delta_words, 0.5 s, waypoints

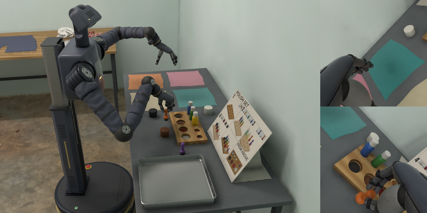R 23 956 1601, 0 100 0, 94 0 34, 12, tips 15 32 124, 24 59 126, 6 59 125, -10 42 56, -22 42 51. L 28 828 1969, 0 100 0, -100 0 9, 96, tips 15 12 123, 21 -106 124, 4 -106 125, -13 -107 122, -28 -104 102. Base. Camera 1070, -1 50 86, 100 1 0

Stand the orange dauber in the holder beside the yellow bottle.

R right 68 up 11 near 53 cw 6 close 12t502513496i498492497m500493497r500501499l501499500 L right 0 B500500500
